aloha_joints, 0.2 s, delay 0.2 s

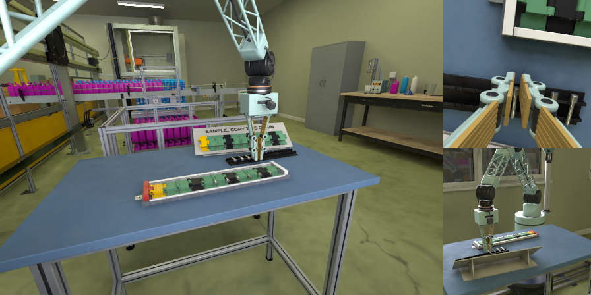R joints 52 43 88 0 49 -53, 557 -678 36, 0 0 -100, -1 100 0, 9. Torso joints 27. Camera -152 -304 324, 91 -29 -31, -31 -95 -3
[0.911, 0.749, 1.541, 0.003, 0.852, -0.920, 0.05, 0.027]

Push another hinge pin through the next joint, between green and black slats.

[0.911, 0.733, 1.535, 0.002, 0.873, -0.920, 0.00, 0.027]
